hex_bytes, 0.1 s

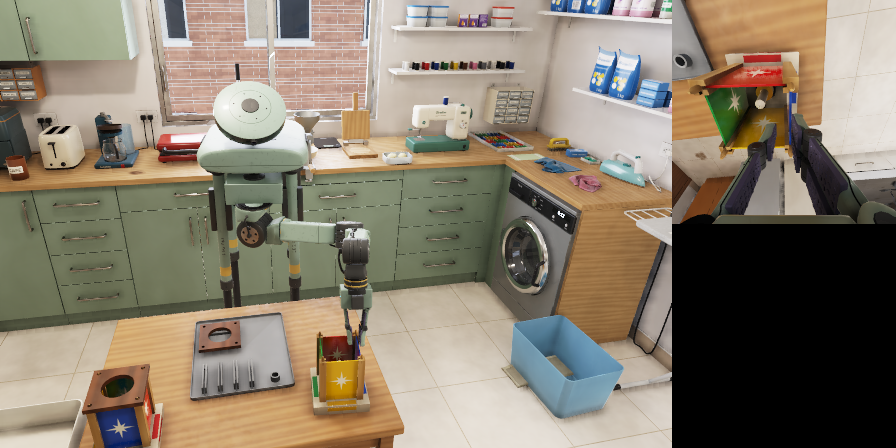R 71 855 1056, 3 97 -24, 100 -1 8, 19. Base. Camera 1803, 1 43 90, 100 -2 0

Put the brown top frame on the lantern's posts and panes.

8007147CB80981B8B4A21800800800
